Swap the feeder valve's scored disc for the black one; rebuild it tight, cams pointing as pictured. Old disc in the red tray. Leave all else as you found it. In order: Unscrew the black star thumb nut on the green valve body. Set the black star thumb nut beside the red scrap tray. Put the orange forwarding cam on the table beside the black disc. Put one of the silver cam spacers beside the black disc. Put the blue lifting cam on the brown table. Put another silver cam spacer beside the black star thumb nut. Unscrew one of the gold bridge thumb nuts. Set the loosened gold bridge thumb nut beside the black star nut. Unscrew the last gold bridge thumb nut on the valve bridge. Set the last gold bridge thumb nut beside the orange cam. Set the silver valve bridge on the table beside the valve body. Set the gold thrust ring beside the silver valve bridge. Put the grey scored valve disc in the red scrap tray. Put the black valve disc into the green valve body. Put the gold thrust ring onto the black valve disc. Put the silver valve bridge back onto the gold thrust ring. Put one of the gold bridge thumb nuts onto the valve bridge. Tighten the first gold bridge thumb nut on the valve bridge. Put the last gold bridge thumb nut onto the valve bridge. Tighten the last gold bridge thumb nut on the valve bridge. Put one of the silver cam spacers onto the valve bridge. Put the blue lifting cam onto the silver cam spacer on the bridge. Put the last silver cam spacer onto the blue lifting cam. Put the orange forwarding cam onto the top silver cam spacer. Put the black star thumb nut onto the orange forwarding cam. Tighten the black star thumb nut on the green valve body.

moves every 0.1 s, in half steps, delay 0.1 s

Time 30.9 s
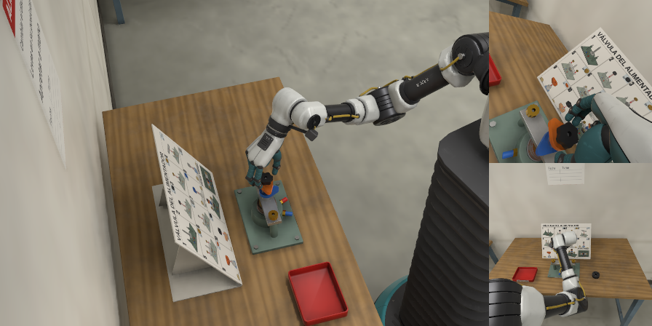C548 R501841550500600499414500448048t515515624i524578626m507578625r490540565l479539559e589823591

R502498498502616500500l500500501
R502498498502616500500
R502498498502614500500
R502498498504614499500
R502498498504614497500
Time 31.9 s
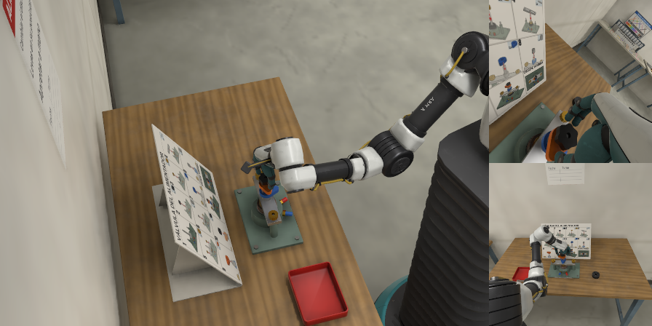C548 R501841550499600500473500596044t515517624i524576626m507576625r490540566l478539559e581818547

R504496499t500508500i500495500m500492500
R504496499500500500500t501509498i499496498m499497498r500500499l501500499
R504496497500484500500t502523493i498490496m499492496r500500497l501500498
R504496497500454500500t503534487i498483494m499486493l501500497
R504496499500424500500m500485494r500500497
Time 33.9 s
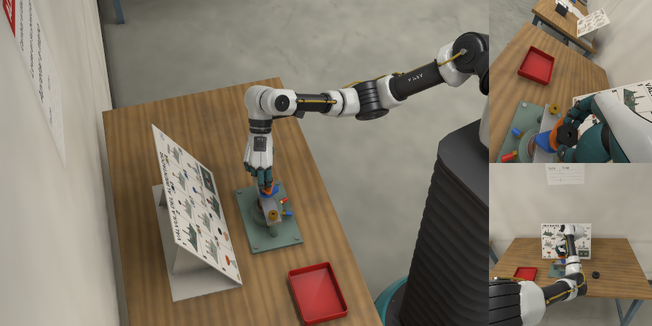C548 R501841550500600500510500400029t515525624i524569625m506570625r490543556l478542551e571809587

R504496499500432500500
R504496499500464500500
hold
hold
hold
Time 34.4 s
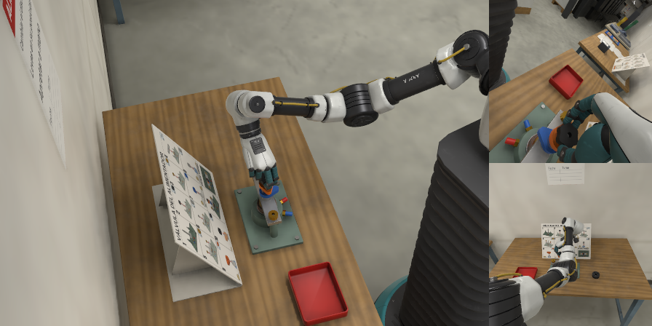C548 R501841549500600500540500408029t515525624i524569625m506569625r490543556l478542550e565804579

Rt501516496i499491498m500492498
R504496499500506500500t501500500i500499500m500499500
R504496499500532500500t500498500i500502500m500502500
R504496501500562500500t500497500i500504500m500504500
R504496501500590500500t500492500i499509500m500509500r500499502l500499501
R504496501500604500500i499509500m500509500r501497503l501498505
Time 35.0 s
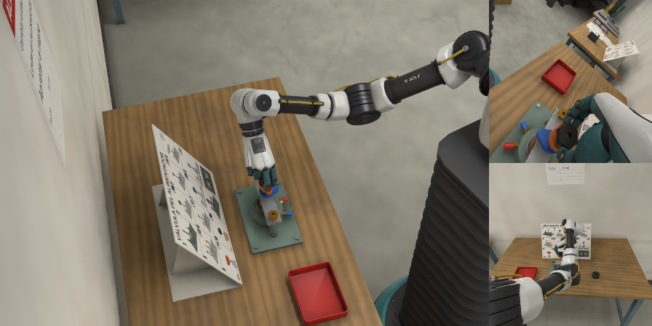C548 R501841550500600500512500401036t515521624i525572625m506573625r490543556l478542550e572810589

R504496497500612500500t500495500i499505500m500505500r500498506l500499504
R503496495498614502500i500501500m499500500r500499504l501499506
R503496493498614502500i500499500m500498500r500500503
R501496496500612502500i500499500r500500502l501499504
R502496498500612502500t500501500i500499500r500500502
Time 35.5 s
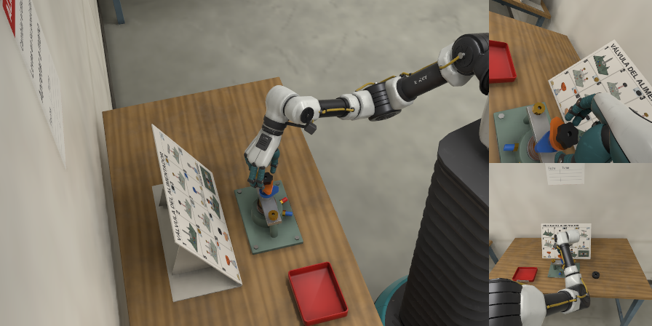C548 R501841550501600500425500433048t515515624i524579626m506578625r490540562l479540557e588822593

R502496498500614502500r500500502
R502498498500616500500r500500502l500500501
R502498498502614500500r500500502
R502498498504614497500r500500502
R502498498504614497500
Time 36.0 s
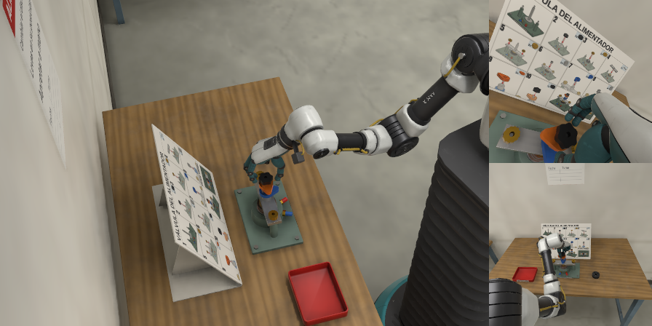C548 R501841550499600499403500525047t515516624i524578626m506578625r490540565l478539559e592829564

R502498498502614500500
R504498497502612500500
R504496497502602500500
R504494497502584498500t500506500i500494500m500494500
R504494497502550498500t500512500i500488500m500488500
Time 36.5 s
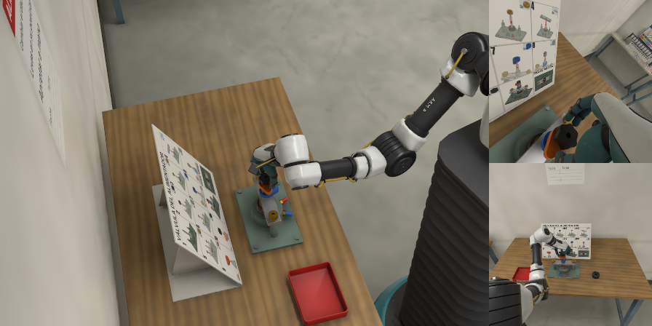C548 R501841550499600500462500593047t515516624i524578626m506578625r490540566l478539560e582819548

Ri500488500m500488500
Rt501507499i499496499m500497499r500500499l500500499
R504496499500496500500t502518495i499493497m500494496r500500497l500500498
R504498497500470500500t503531489i498487495m499488494l501500497
R504496499500438500500t503533488i498485495m499486494r500500497
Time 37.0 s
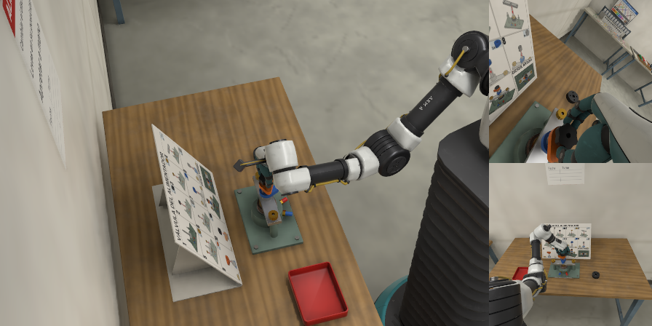C548 R501841549500600500474500597031t515524624i524570625m506570624r490540564l478539558e582818547

R502494502500410500500t503533488i498482495m499484495r500500497l501501497
R502496502500394500500i498481495
R502496502500388502500r500500497l500500498
R502496500500386502500r500500497l500500498
R502496500500386500500
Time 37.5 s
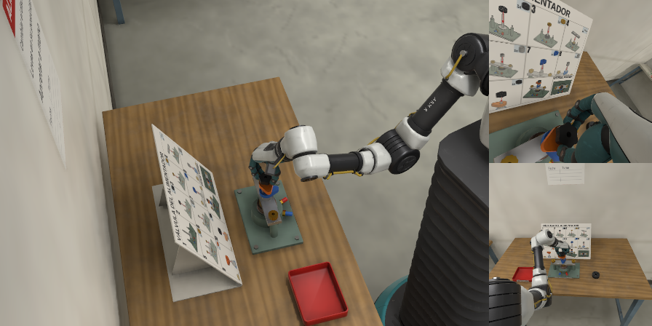C548 R501841550500600500412500547029t515525624i524570625m505568625r490540560l479540555e592828563

R502496498500384500500r500501498l500501498
R504496497500384500500
R504496497498386500500
R504496499498386500500t503532488i497483495m501486495r499501498l500501498
R504496499498386498500
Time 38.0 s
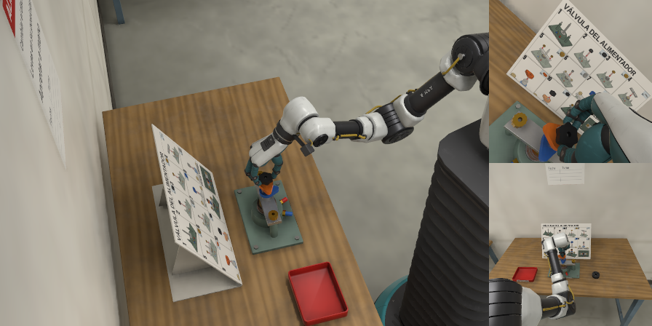C548 R501841550500600501412500452029t514525624i524570625m505569625r490541558l478541552e588823592

R504496499500386498500t503531489
R504496499500384498500t503530489r500502499
R504498499498384498500
R504498499498388498500
R504498499500398498500
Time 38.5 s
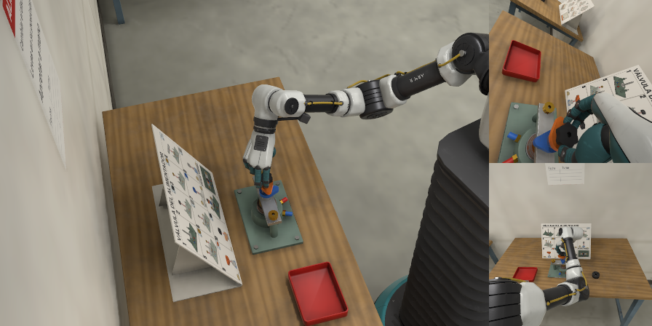C548 R500841550500600500491500400029t513525624i524570625m506569625r490543555l478542551e573810589

R504496499500414500500t504529490m499486495
R506496499500448500500t505529490i498484496
hold
Rt504526491i498486496m500488495
Rt505529490i498484495m501487495
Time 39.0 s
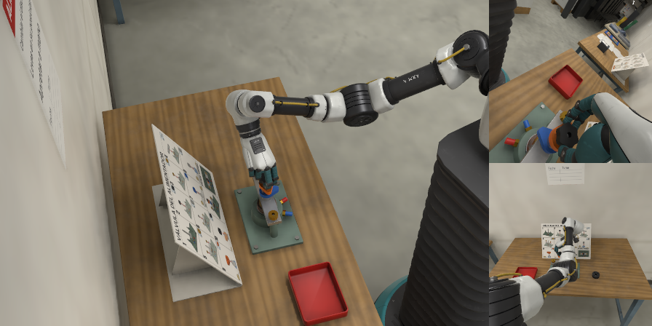C548 R500841549500600499540499408029t514525624i524570625m505569625r490543555l478542551e565804579

R504496499502500500500
hold
hold
hold
Rt502516496i498492498m500493498
R506496501500508500500t500499500i500499500m500499500
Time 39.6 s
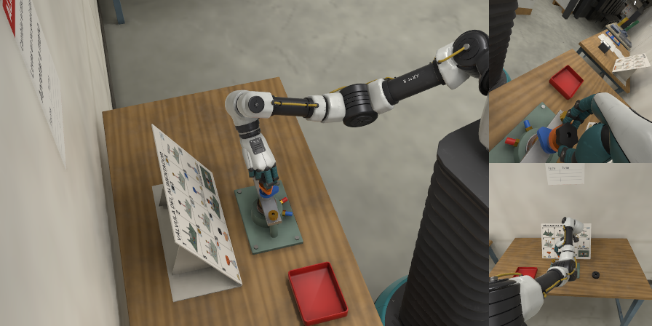C548 R500841549500600500541500409029t514525624i524569625m506569625r490543555l478542551e565804578

R504496501500534500500t500498500i500502500m500502500
R504496501500564502500t501497500i500504500m500504500
R504496501500590502500t502492500i500510500m500509500r500499502l500499501
R504496499500606500500t502491500m500509500r500496504l501498505
R502496498498614500500t501494500i500504500m500505500r500499505l500499504
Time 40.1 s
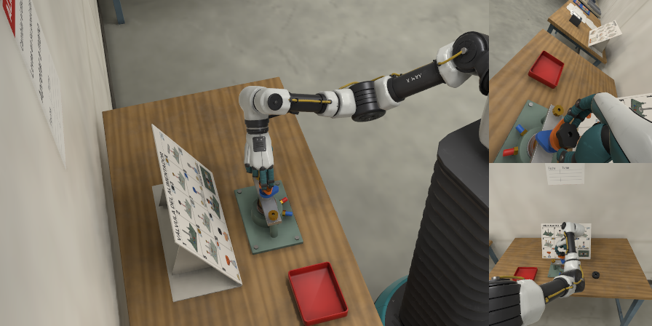C548 R501841550501600501486501401046t514516624i525578625m506577625r490542557l478541552e576812592

R501494496498616502500t501499500i499500500r500499503l501498504
R503494495498616502500m500499500r500500506l500499504
R503494493498614502500m500499500l501499504
R501496496500616502500t500501500l500501503
R502494498500614502500r500500502l501500502
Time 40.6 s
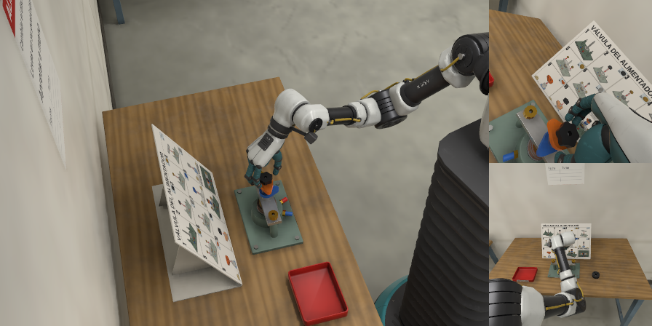C548 R501841550501600499410501457048t515515624i524578625m506578625r490540565l479539559e590825588

R502496498500616502500l500500501
R502496498502614502500
R502496498502616500500
R502494498502616500500
R502494498502616502500
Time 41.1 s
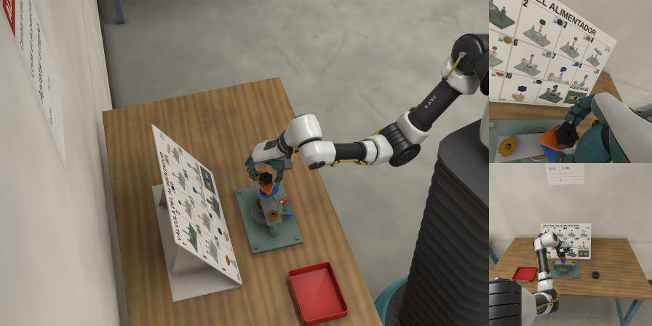C548 R501841550501600499414501552047t515516624i524578625m506578625r490540566l478539560e591827560

R502494498502614502500
R502494498502602500500
R502494498502584500500t500506500i500494500m500494500
R502494500502550500500t500512500i500488500m500488500
Rm500488500
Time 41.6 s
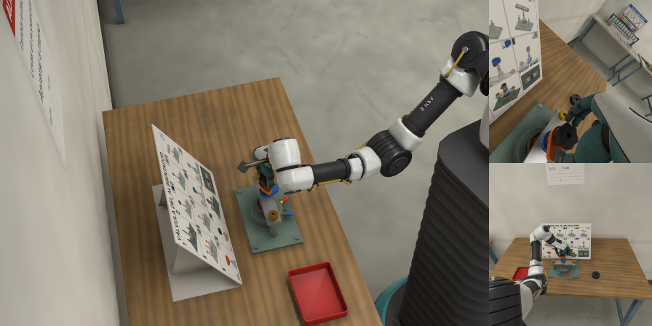C548 R501841550500600500475500597037t515520624i524572625m506573625r490540566l478539560e581817547

R504496499500504500500t500504500i500499500m500499500
R504496499500496500500t502514496i499496498m500497497r500500498l501500498
R504496499500470500500t503527491i498490496m499491495r500500497
R502496500500438500500t503533488i498485495m499486494l501500497
R502496502500410502500t502530489r500500497
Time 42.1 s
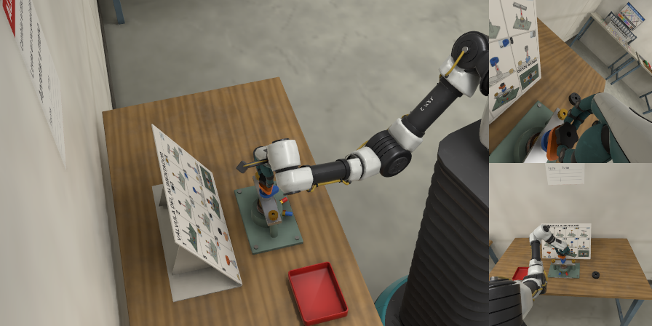C548 R501841549500600500458500591029t516525624i523570625m506569624r490540563l479539557e584820549

R502494502500394502500t502532488i499481495m500485495r500500497l501500497
R502494502500388502500
R500496500500386500500r500500497l500500498
R500496500500384500500i497482495l500500498
R502496498500384502500
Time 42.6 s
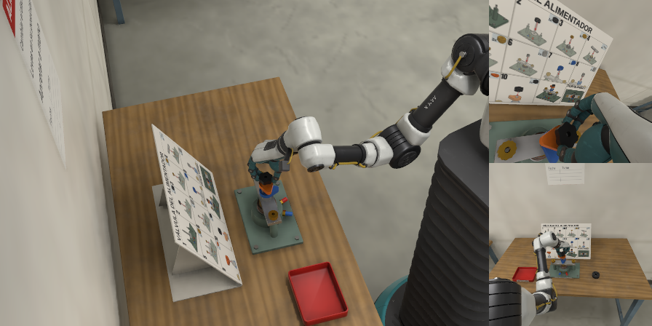C548 R501841550501600500402501519029t515525624i524569625m506568624r490540559l479539554e592829568

R502496498500384502500i497483495r500501498l500501498
R504496497500384500500
R504496497498386498500
R504496497498384498500t503531488m500486495r499501499l500501499
R504496497498386498500
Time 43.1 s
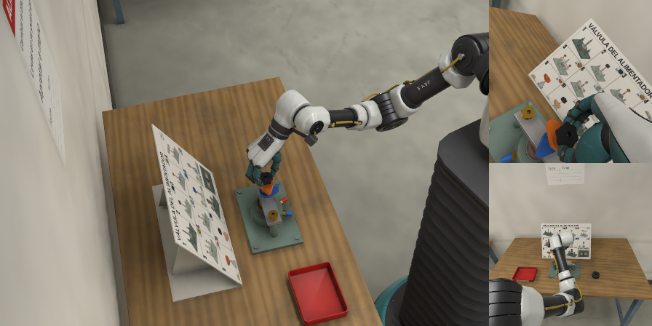C548 R501841550500600501430501429029t515525624i523569625m506568624r490541557l479540552e586820595

R504496497498384498500
R504498499500386498500t503531489r500501499l500501499
R504498499500388498500
R504498499500398500500
R504496499498414500500
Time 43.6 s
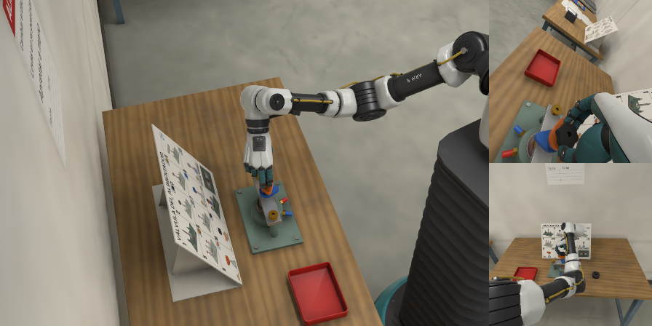C548 R500841550500600500518500402029t514525624i524569625m506568625r490542556l478542551e569808585

R506488499500450500500
R506478499t503530489i498484495m500487495r500501499
R506472499500502500500
R504472499500508500500t504529490
hold
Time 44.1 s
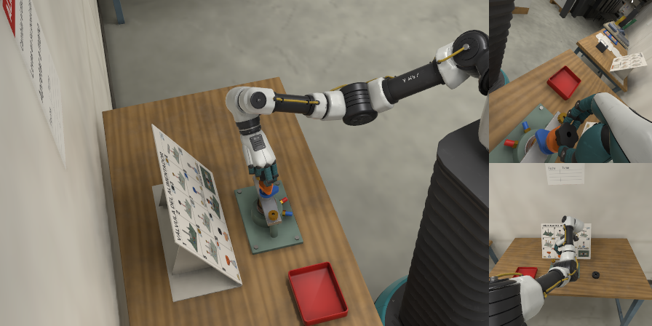C548 R501837550501600500537499407029t514525624i524569625m506568625r490543556l478542551e565804580

R502492498
R502496498
hold
hold
R507494491500506500500
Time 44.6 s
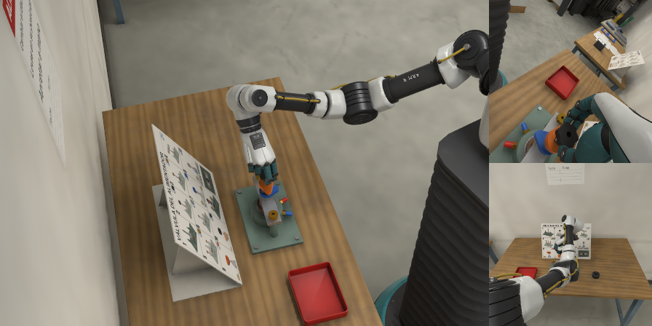C548 R501837549501600500536500407029t514525624i524569625m506568625r490543555l478542551e565803580

R511492478500512500500
R517492457500520502500
R521494440500526502500
R526502423500532500500
R527512417500538500500
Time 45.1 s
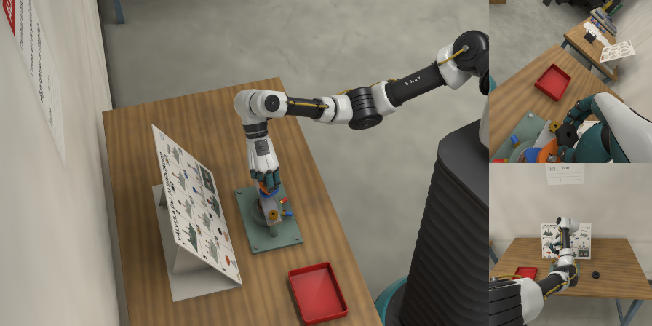C548 R504836538500600500519500402029t514525624i524569625m506568625r490543555l478542551e570810578

R527524415500540500500
R526534419500542502500
R525546425498540502500
R524556431498540500500
R521564442500540500500
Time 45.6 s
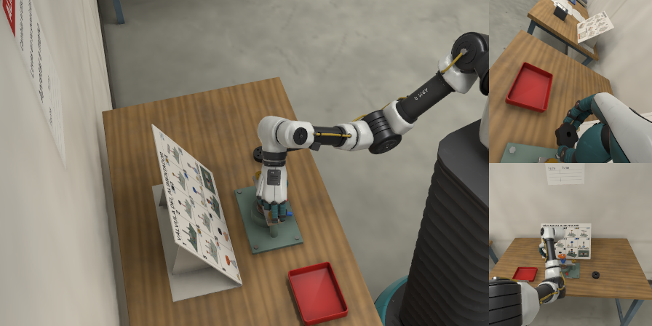C548 R510846519500600499484500401029t514525624i524569625m506568625r490543555l478542551e582822567

R518572450500542502500
R514580461500540502500
R511584470500540502500t505529490m499488496
R509586480502540502500
R506584489502536502500
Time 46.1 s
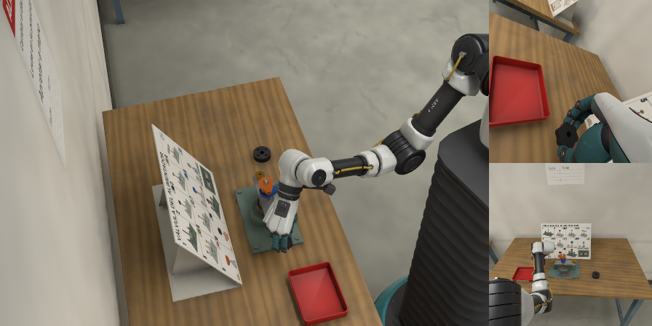C548 R513867509500600500450500413029t515525624i524569625m506568625r490543555l478542551e597830556

R503576495500524502500
R502564500500512502500
R502544502
R504526499
R504512499
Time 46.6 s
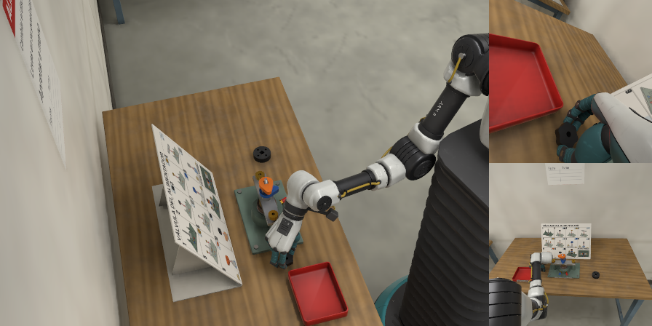C548 R513882509500600500440500420029t516525624i524569625m505568625r490543555l478542551e601832555

Rt502530489
R502498500500500500500
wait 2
Rt501516496i499491498m500494498
Rt501500500i500499500m500499500
Rt500498500i500502500m500502500
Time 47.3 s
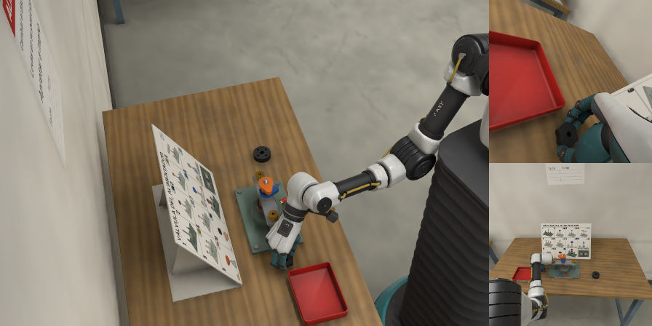C548 R513882509500600500440500420030t515524624i524570625m505568625r490543555l478542551e601832555

Rt500496500i500504500m500504500
R502486500t500490500i500511500m500511500r500499502l500499501
R502470500500502500500t500488500i500512500m500512500r500498506l501498505
R502446500500506500500t500493500i500506500m501507500r500499504l500499504
R502430502500514500500t500499500r500497504l501498504
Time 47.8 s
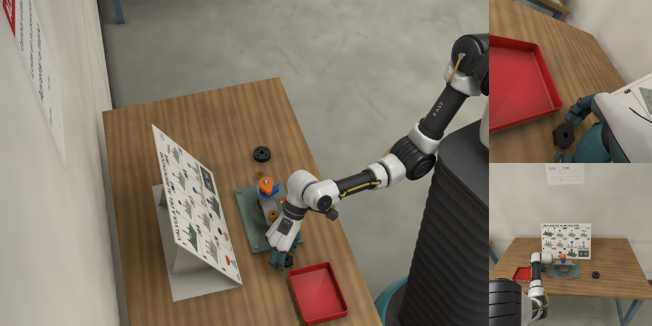C548 R513877509500600500439500421054t515512624i524582625m506581625r490541560l478540554e601832555

R498416512500524500500i500498500r500499505l500499504
R496408525500532500500l501499504
R490408540500538500500
R486414551500540500500r500500502
R481424562500538500500l500500501
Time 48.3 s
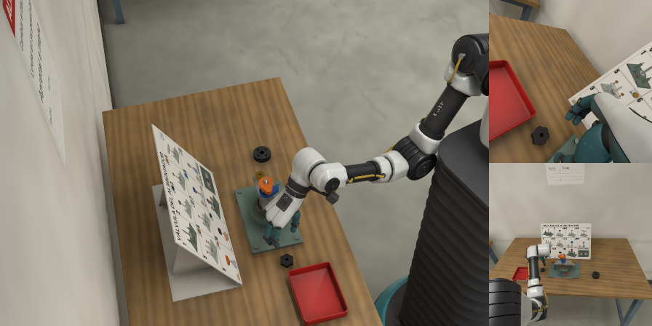C548 R511857517500600500420500440051t515514624i524580625m506580625r490540565l479539559e601832556

R479430570500538500500r500500501
R480442576502538500500
R478448580502538500500
R477454583500538500500
R477462583500536500500
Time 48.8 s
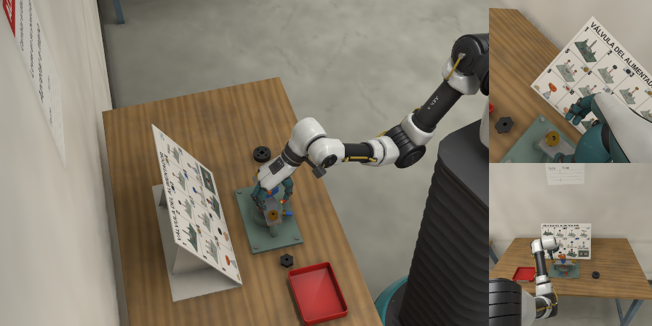C548 R505843536500600500405500470051t515514624i524580625m506580625r490540566l479539559e594830568

R481476574500532500500
R485490561502526500500
R492508538502518500500
R497524517
R501528504500504500500
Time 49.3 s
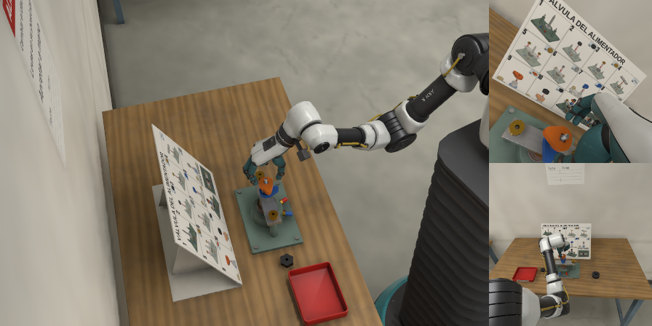C548 R501842549500600500401500489051t515514624i524580625m506580625r490540566l479539559e592829577

R502520500
R502510500
hold
hold
hold
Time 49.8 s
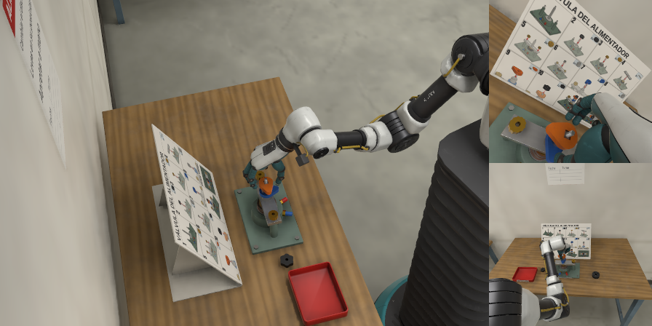C548 R501846550500600500401500490051t515514624i524580625m506580625r490540566l479539559e594829578

R502496498t500512500i500488500m500489500
hold
Rt500511500i500489500m500489500
R502496498t500505499i499498499m500499499
Rt501516496i499494498m500495498r500500497l501501498
R502494500t503527492i498489497m499491496
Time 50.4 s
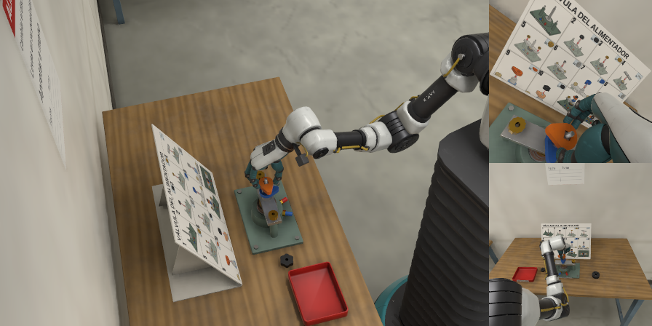C548 R501846549500600500401500490034t515522624i524572625m506572625r490540565l479539559e594829577

R502486500t503526492i499487497m499489496r500500497l501500497
R502478498t503527491i498484496m500486495r500500497l500500497
R500466498m500486496r500500497
R500458498r500500497l500500498
R502460500r500500497l500501498
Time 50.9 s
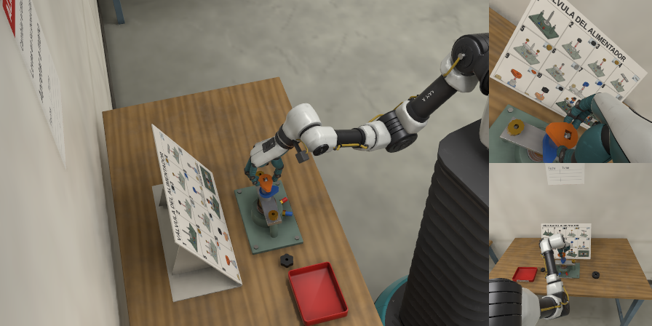C548 R500840549500600500401500490032t515524624i524571625m506571625r490540561l479540555e591828577

R504470499
R504482499r500501497l500501498
hold
hold
Rr499501499l500501498
hold
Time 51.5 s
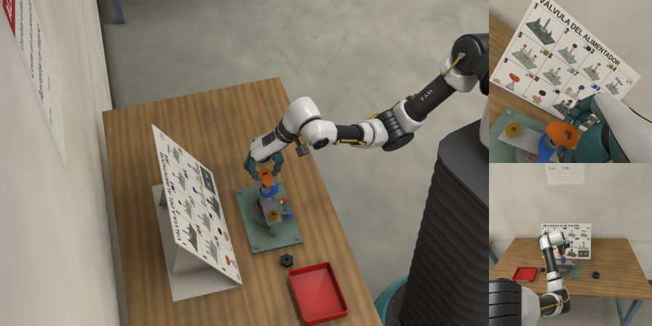C548 R501837550500600500401500490032t515524624i524571625m506571625r490541557l478541551e590827577

hold
R500494510500502500500r500502499
R494492525500504500500
R487492549500508502500
R482496568500512502500
R479506584500516500500
